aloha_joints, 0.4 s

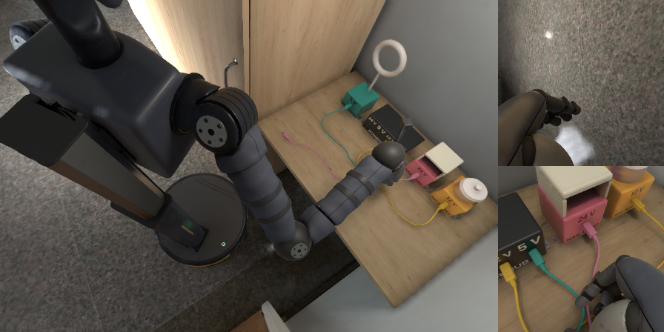R joints -29 39 49 108 40 -82 74, 326 -613 914, 38 31 -87, 6 -95 -31, 13, tips 15 27 124, 15 67 126, 6 44 74, -10 40 66, -22 40 59. L joints -26 25 -32 103 -14 -96 77, 118 276 640, -63 11 -77, -56 -76 35, 96, tips 15 12 123, 21 -106 124, 4 -106 125, -13 -107 122, -28 -104 102. Torso joints 750. Base. Camera -152 -387 1648, 36 18 -92, 44 -90 0
[-0.459, 0.435, -0.558, 1.797, -0.244, -1.684, 1.339, 1.00, 0.015, 0.012, 0.123, 0.021, -0.106, 0.124, 0.004, -0.106, 0.125, -0.013, -0.107, 0.122, -0.028, -0.104, 0.102, -0.503, 0.680, 0.859, 1.889, 0.691, -1.431, 1.296, 0.14, 0.015, 0.027, 0.124, 0.015, 0.067, 0.126, 0.006, 0.044, 0.074, -0.010, 0.040, 0.066, -0.022, 0.040, 0.059, 0.750, 0.000, 0.000, 0.000]

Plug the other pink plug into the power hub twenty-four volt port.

[-0.460, 0.436, -0.557, 1.798, -0.243, -1.683, 1.339, 1.00, 0.015, 0.012, 0.123, 0.021, -0.106, 0.124, 0.004, -0.106, 0.125, -0.013, -0.107, 0.122, -0.028, -0.104, 0.102, -0.583, 0.694, 0.781, 2.064, 0.877, -1.490, 1.112, 0.14, 0.015, 0.027, 0.124, 0.016, 0.066, 0.125, 0.006, 0.044, 0.074, -0.010, 0.040, 0.066, -0.021, 0.039, 0.060, 0.750, 0.000, 0.000, 0.000]
